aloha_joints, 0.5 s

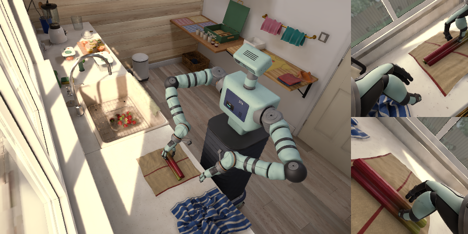R joints 87 36 -103 101 60 -70 129, 494 -38 943, 1 9 -100, 100 -3 0, 30, tips 13 18 105, 18 61 106, 4 60 105. L joints 67 78 -89 132 44 -57 116, 406 199 978, 0 -26 -97, -100 0 0, 34, tips 12 -16 105, 18 -63 105, 3 -63 105. Torso joints 338. Base. Camera 966 700 2063, -41 -62 -67, -86 51 6
[1.163, 1.354, -1.551, 2.300, 0.768, -0.990, 2.024, 0.43, 0.012, -0.016, 0.105, 0.018, -0.063, 0.105, 0.003, -0.063, 0.105, 1.526, 0.625, -1.790, 1.761, 1.052, -1.227, 2.252, 0.38, 0.013, 0.018, 0.105, 0.018, 0.061, 0.106, 0.004, 0.060, 0.105, 0.338, 0.000, 0.000, 0.000]

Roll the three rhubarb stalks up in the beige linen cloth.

[1.161, 1.352, -1.551, 2.301, 0.766, -0.993, 2.026, 0.42, 0.013, -0.018, 0.105, 0.018, -0.061, 0.105, 0.003, -0.061, 0.105, 1.568, 0.672, -1.773, 1.821, 1.104, -1.252, 2.244, 0.36, 0.013, 0.019, 0.105, 0.018, 0.059, 0.106, 0.004, 0.060, 0.105, 0.338, 0.000, 0.000, 0.000]
